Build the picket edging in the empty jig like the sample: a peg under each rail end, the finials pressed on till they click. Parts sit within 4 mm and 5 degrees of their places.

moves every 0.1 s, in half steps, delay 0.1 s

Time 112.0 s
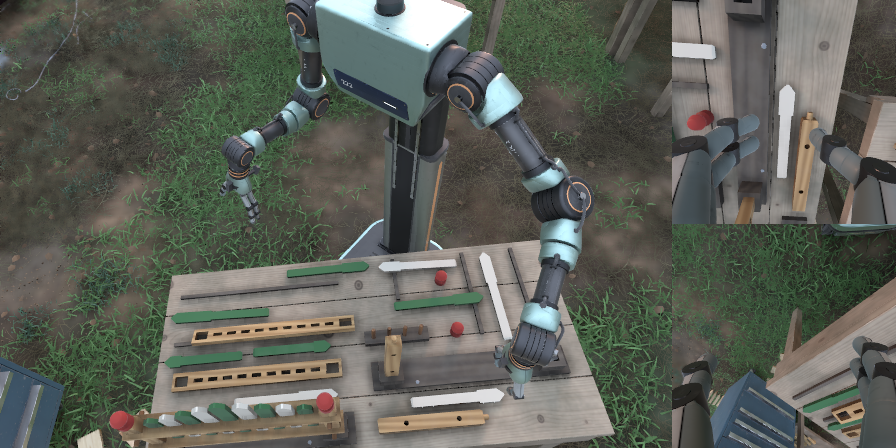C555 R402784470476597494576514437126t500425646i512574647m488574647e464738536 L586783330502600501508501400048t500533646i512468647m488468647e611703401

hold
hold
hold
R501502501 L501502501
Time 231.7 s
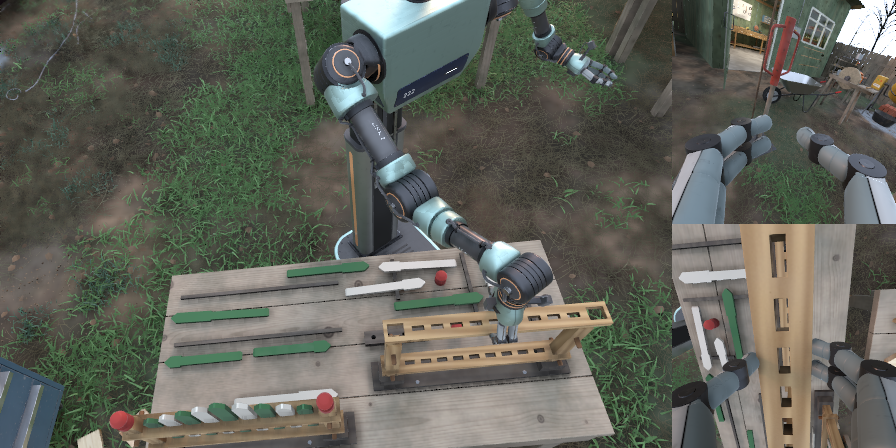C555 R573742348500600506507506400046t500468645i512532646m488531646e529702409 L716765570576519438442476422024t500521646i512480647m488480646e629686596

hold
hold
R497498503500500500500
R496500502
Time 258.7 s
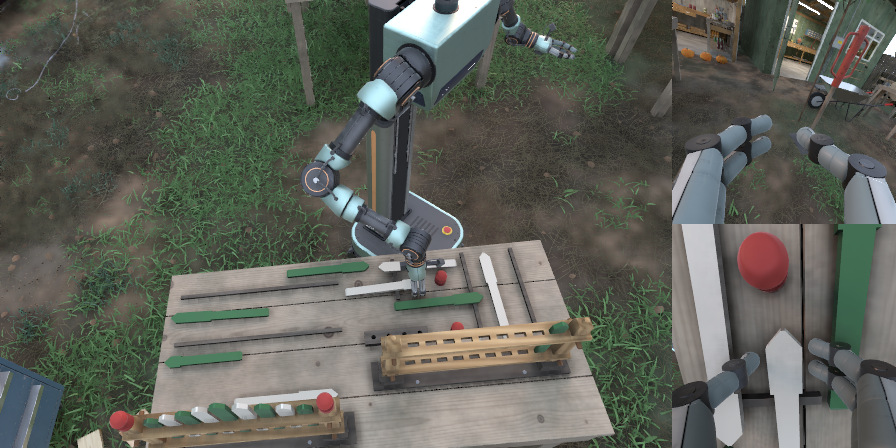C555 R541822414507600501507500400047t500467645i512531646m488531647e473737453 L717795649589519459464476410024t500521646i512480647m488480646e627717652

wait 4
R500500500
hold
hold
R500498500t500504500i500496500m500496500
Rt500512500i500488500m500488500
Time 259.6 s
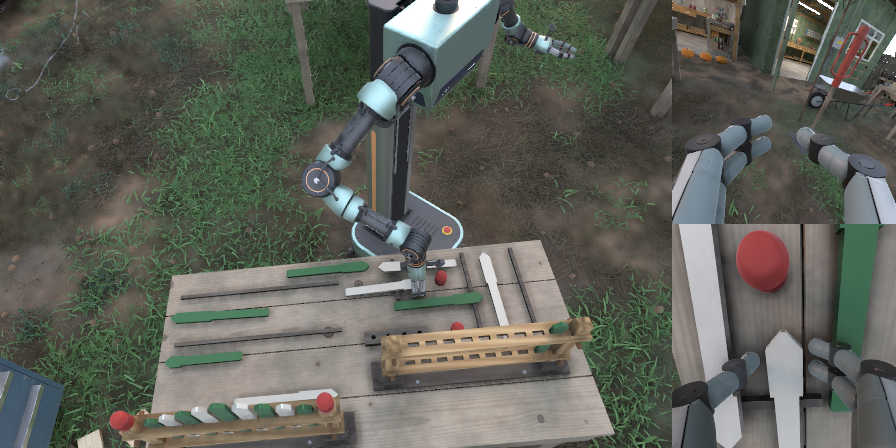C555 R541823414507600500507500400047t500467645i512531646m488531647e474738454 L717795649589519459464476410024t500521646i512480647m488480646e627717652

Rm500488500
Rt500503499i500497499m500497499
Rt500509497i500493498m500493498
Rt500519492i500487495m500487495
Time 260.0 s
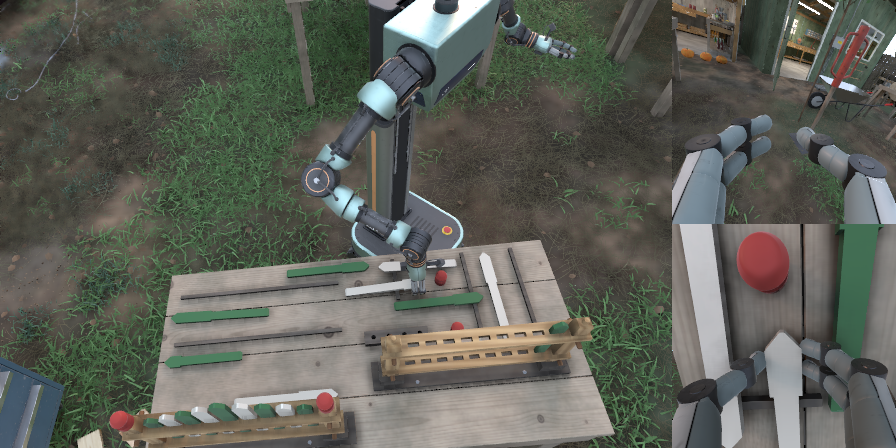C555 R541822414507600500507500400031t500475646i512523647m488524647e474737454 L717795649589519459464476410024t500521646i512480647m488480646e627717652

Rt500523491i500483494m500483494
R500494500t500521492
R500486500i500482494m500482494
R500476500t500521492
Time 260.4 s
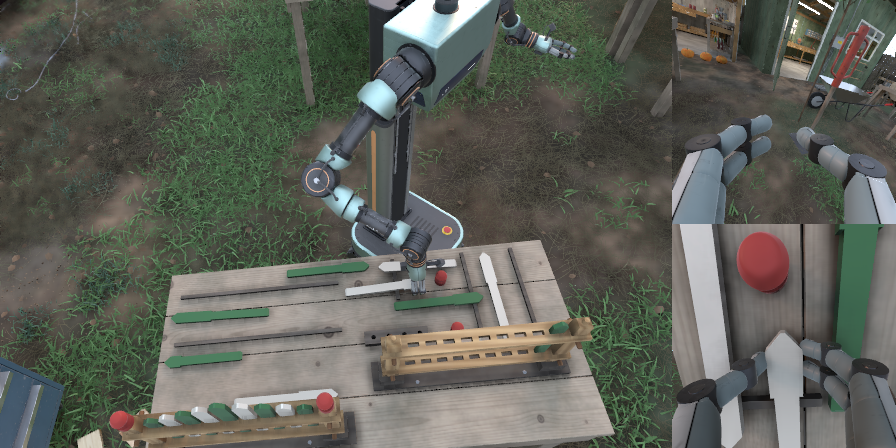C555 R541822414507600500507500400028t500477644i512523646m488523646e473736453 L717795649589519459464476410024t500521646i512480647m488480646e627717652

R500468497
R504456490494500500500
R513444480486502501500
R533440460470506497500
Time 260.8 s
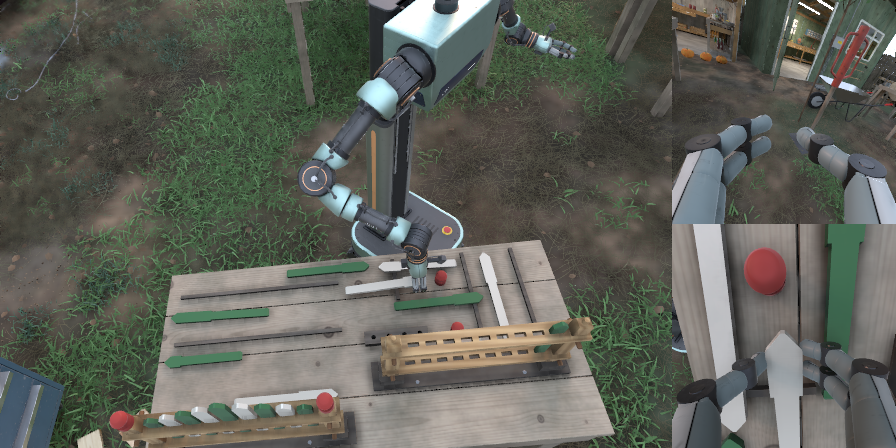C555 R542814413507600498507497400028t500477644i512523646m488523646e471727446 L717795649589519459464476410024t500521646i512480647m488480646e627717652

R554438441457512491500
R566436433452520484500
R572434430454524477500
R572430433455528473500
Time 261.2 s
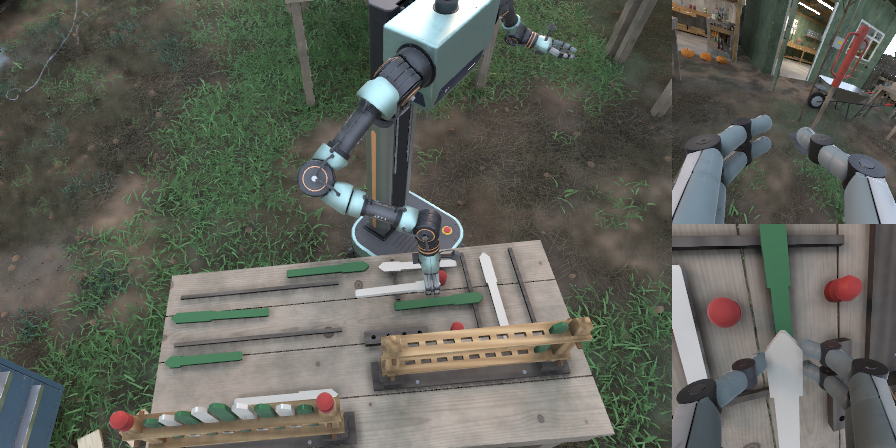C555 R554801400513594468495468405028t500477644i512522646m488523646e474731447 L717795649589519459464476410024t500521646i512480647m488480646e627717652

R570428437457530470500
R568422440460530467500
R566416441461530462500
R561412447465530461500
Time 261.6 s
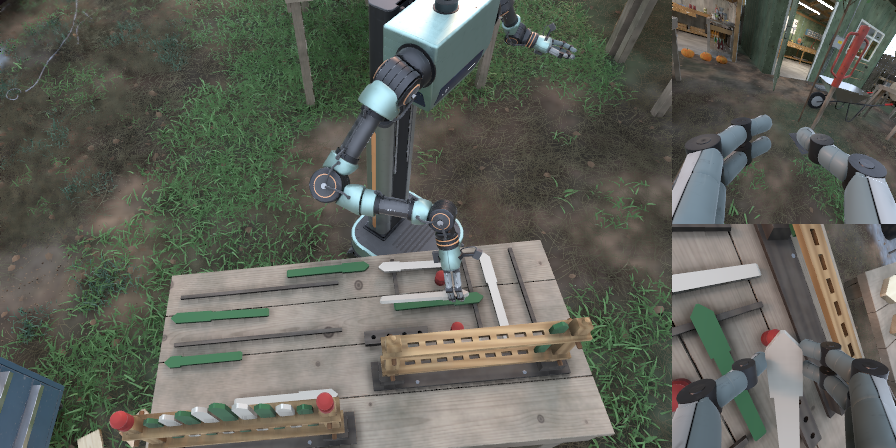C555 R569785386522576438466447422028t500477644i512522646m488523646e484746453 L717795649589519459464476410024t500521646i512480647m488480646e627717652

R557408452467532459500
R553400456468532458500
R552396461470532456500
R549392466472530456500
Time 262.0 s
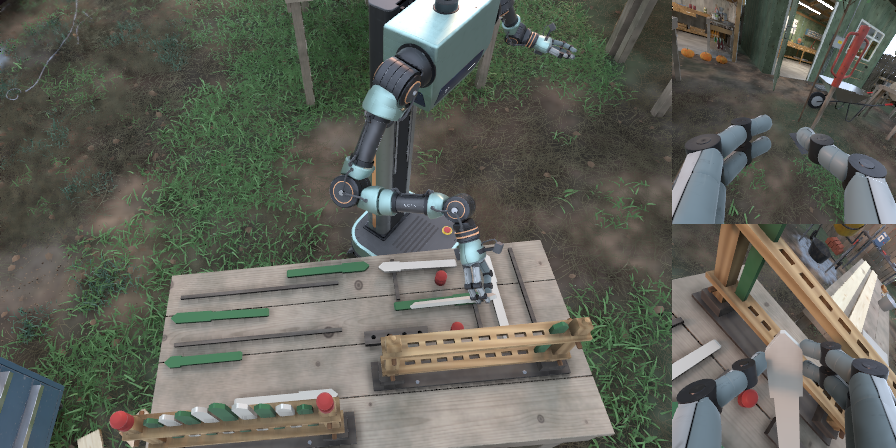C555 R581765375525552418435446446028t500477644i512522646m488523646e500757457 L717795649589519459464476410024t500521646i512480647m488480646e627717652

R547390469472530456500
R543388474475528456500
R541390478477526457500
R540386482477524457500
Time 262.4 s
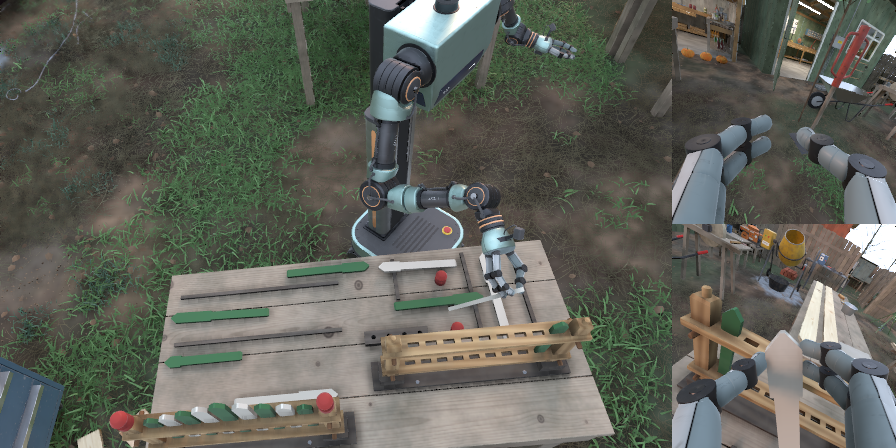C555 R591741369519529406411464471028t500477644i512522646m488523646e524764460 L717795649589519459464476410024t500521646i512480647m488480646e627717652

R538388488477520460500
R535392491480516463500
R532404491483514468500
R526418492484510472500
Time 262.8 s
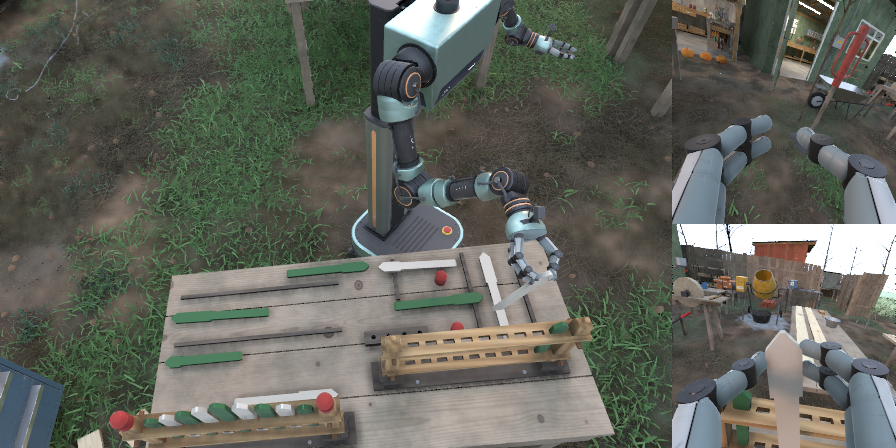C555 R599718366511510401402487488028t500477644i512522646m488523646e546762461 L717795649589519459464476410024t500521646i512480647m488480646e627717652

R521438489486506479500
R512462487491504486500
R506480484495502493500
hold
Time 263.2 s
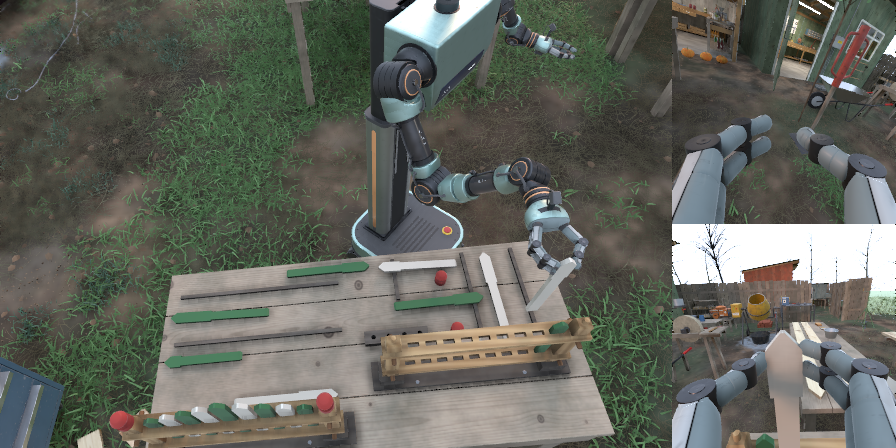C555 R604707364506501400400499494028t500477644i512522646m488523646e554758460 L717795649589519459464476410024t500521646i512480647m488480646e627717652

R498498496499500499500
hold
hold
hold
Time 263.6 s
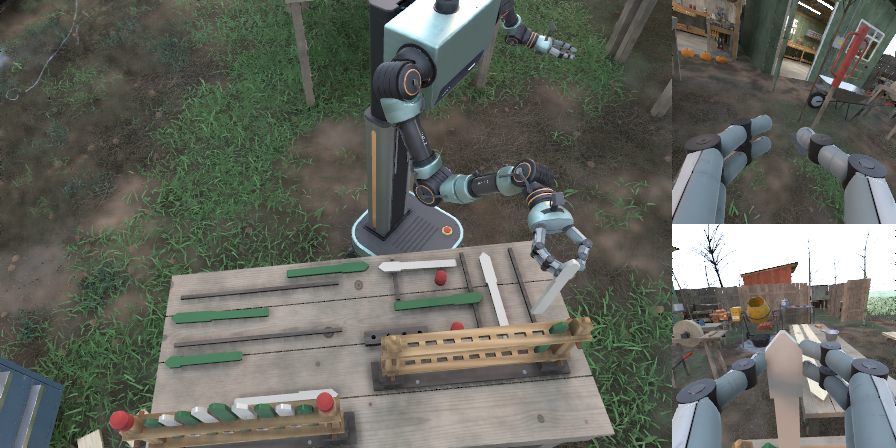C555 R604706363506500400400500494028t500477644i512522646m488523646e554758459 L717795649589519459464476410024t500521646i512480647m488480646e627717652

hold
R494498500
hold
hold
R496498499
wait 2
R497500489
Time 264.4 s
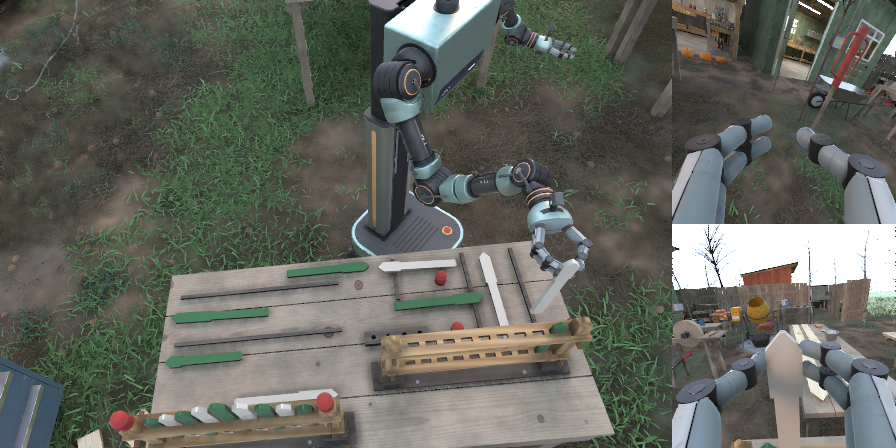C555 R604706363506500400400500494028t500477644i512522646m488523646e553758459 L717795649589519459464476410024t500521646i512480647m488480646e627717652

R497502473
R498506460
R496510453
R497514459
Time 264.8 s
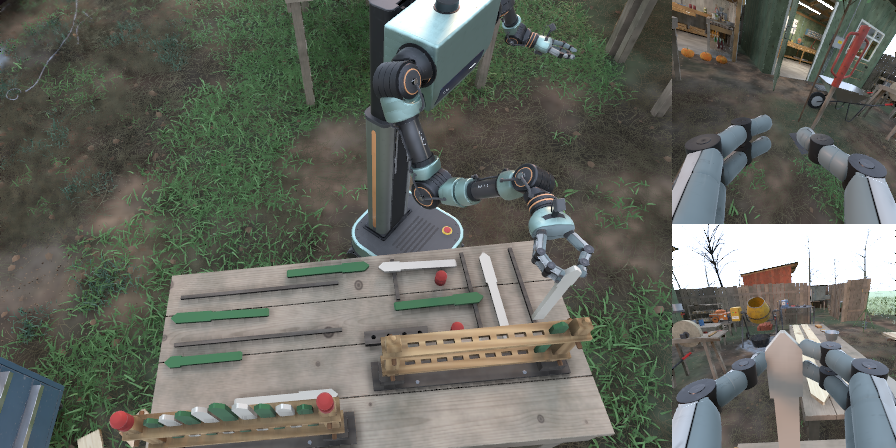C555 R604707357506500400400500494028t500477644i512522646m488523646e551756453 L717795649589519459464476410024t500521646i512480647m488480646e627717652

R499518472
R498520487
R497520497
R497528500
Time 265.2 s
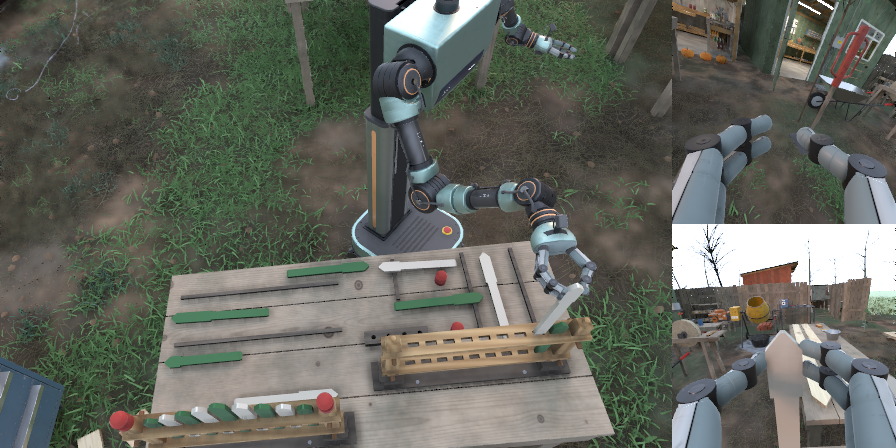C555 R604711352506500400400500494028t500477644i512522646m488523646e549756452 L717795649589519459464476410024t500521646i512480647m488480646e627717652

R497538500
R496556499
R496576499
R497590500
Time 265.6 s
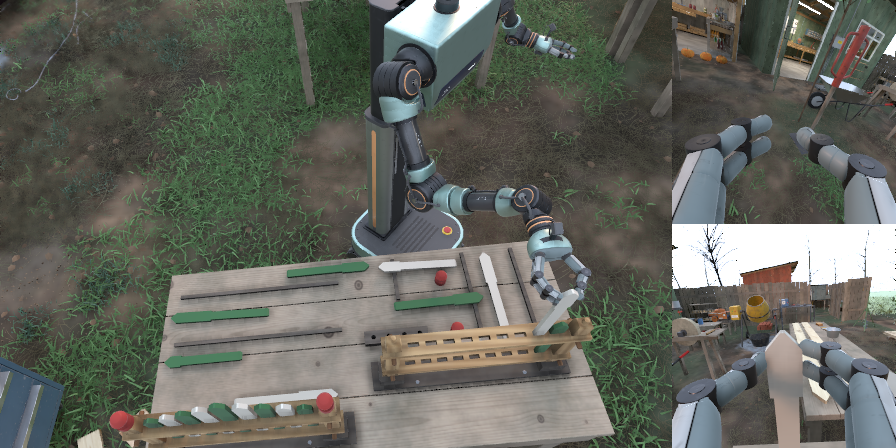C555 R604721352506500400400500494028t500477644i512522646m488523646e546759456 L717795649589519459464476410024t500521646i512480647m488480646e627717652

R497594500500502500500
R497584500
R497574500
R497550500
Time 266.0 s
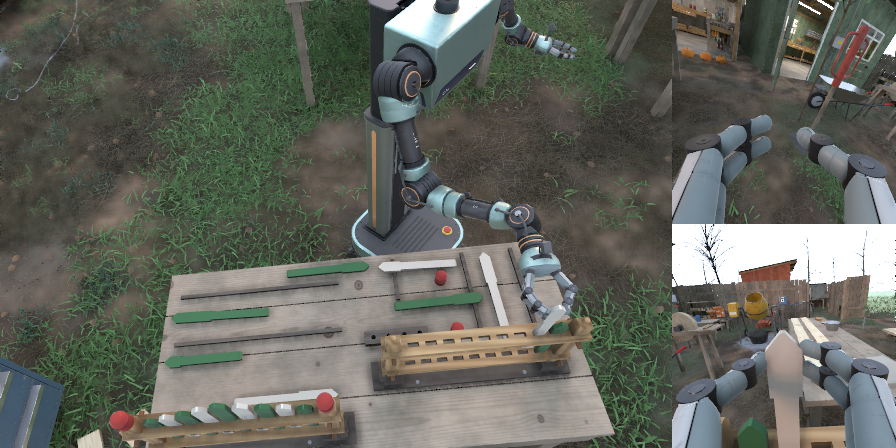C555 R604740352506500400400500494028t500477644i512522646m488523646e543762461 L717795649589519459464476410024t500521646i512480647m488480646e627717652

R497536500
R497524500
R497522500
R497528500
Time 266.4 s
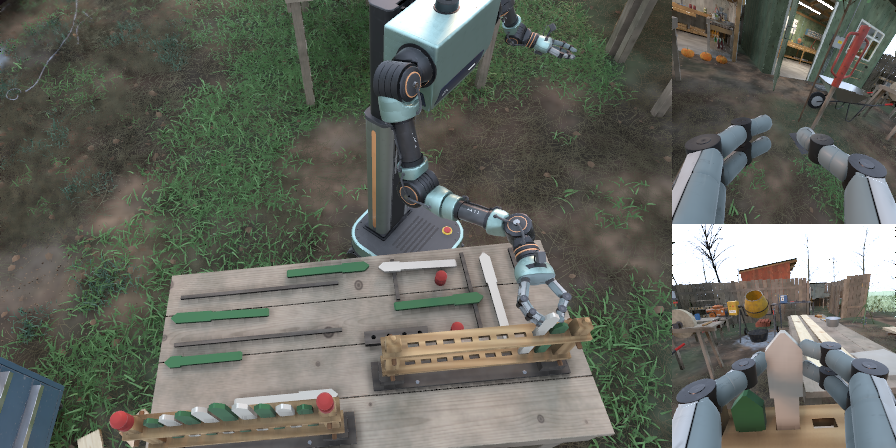C555 R604747352506500400400500494028t500477644i512522646m488523646e543763462 L717795649589519459464476410024t500521646i512480647m488480646e627717652

R496534499
R496528499
R497518500
hold
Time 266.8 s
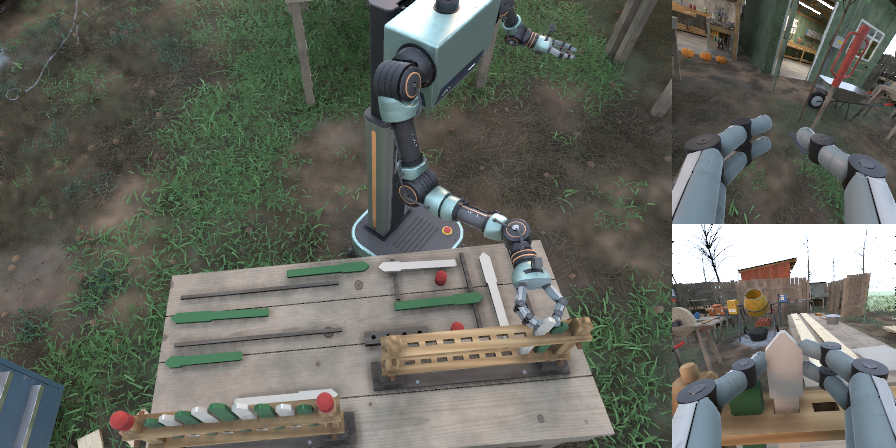C555 R604753352506500400400500494028t500477644i512522646m488523646e542763463 L717795649589519459464476410024t500521646i512480647m488480646e627717652

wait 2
Rt500511497i500491498m500491498
Rt500501500i500499500m500499500
Rt500499500i500501500m500501500
Rt500498500i500502500m500502500
hold
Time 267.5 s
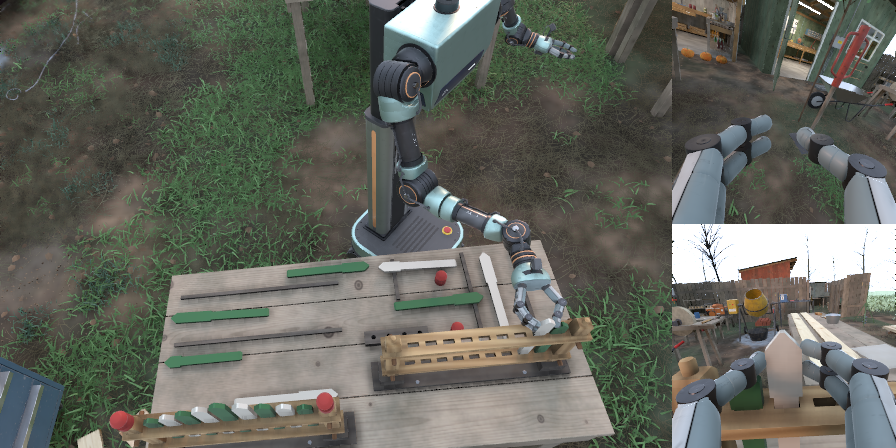C555 R604754352506500400400500494032t500475645i512524646m488524646e542763463 L717795649589519459464476410024t500521646i512480647m488480646e627717652

hold
R496498502
R495498509i500501500m500501500
R495498517t500499500
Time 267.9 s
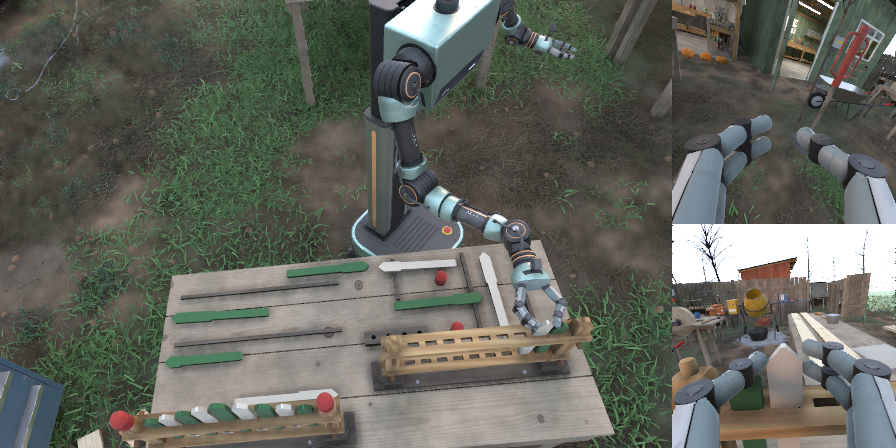C555 R604754352506500400400500494034t500474645i512525646m488525646e542763464 L717795649589519459464476410024t500521646i512480647m488480646e627717652

R494496527t500498500i500502500m500502500
R493494537
R492496547
R493514550510496507500
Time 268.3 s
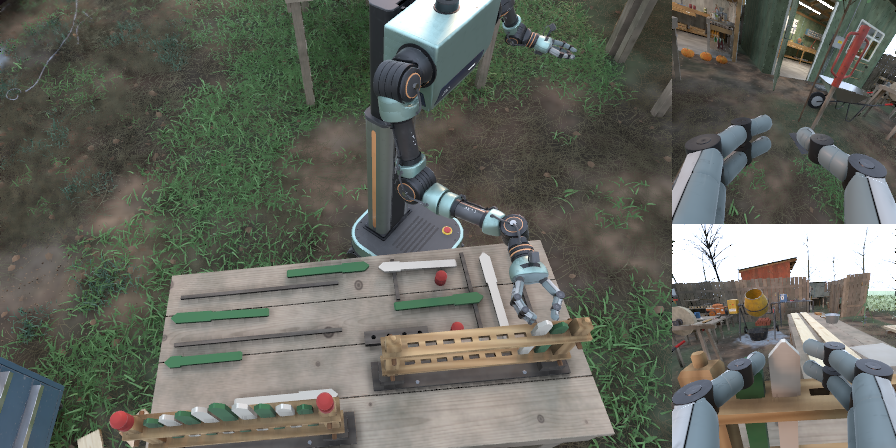C555 R603753359506500400400500494037t500473645i512527646m488527646e541766470 L717795649589519459464476410024t500521646i512480647m488480646e627717652

R490544547525492520500
R488570540537488534500
R487586532545482543500
R490590526548476546500
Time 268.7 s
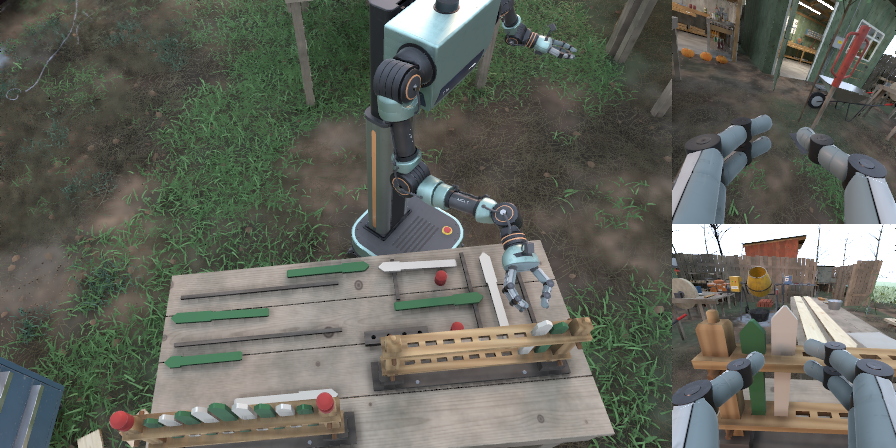C555 R602765368510521403402485486038t500472645i512527646m488527646e536768476 L717795649589519459464476410024t500521646i512480647m488480646e627717652

R491586525548472546500
R491582527546466544500
R492576533546462542500
R488572537546458542500
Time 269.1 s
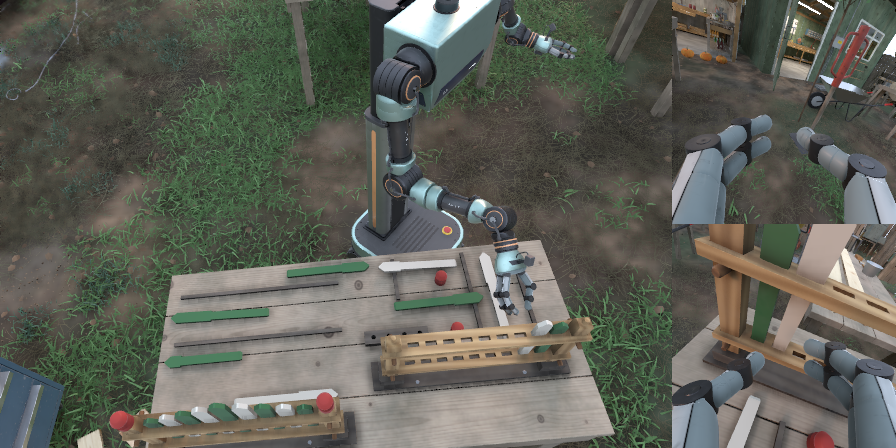C555 R601783374517556419417464458038t500472645i512527646m488527646e531767471 L717795649589519459464476410024t500521646i512480647m488480646e627717652

R486564539544456540500
R482558541543454536500
R477550544543452533500
R471544547543450530500
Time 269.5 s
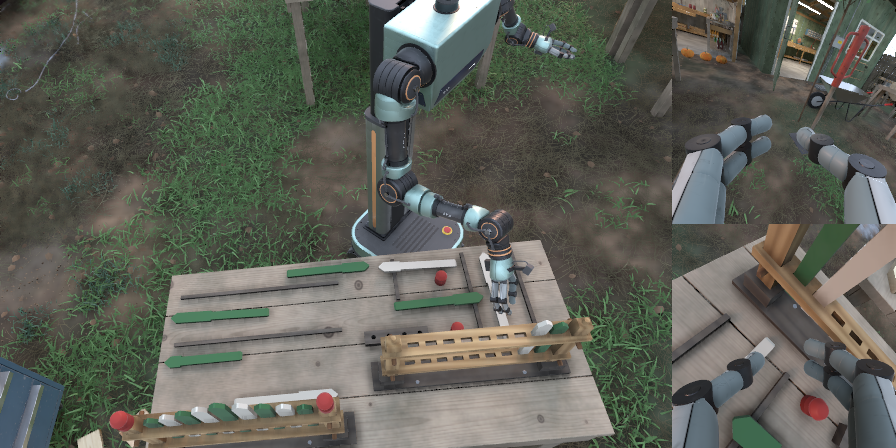C555 R598798384519583447447463424038t500472645i512527646m488527646e526765463 L717795649589519459464476410024t500521646i512480647m488480646e627717652

R466536547544448529500
R463528544544450526500
R458522540541454523500
R459520536535460518500
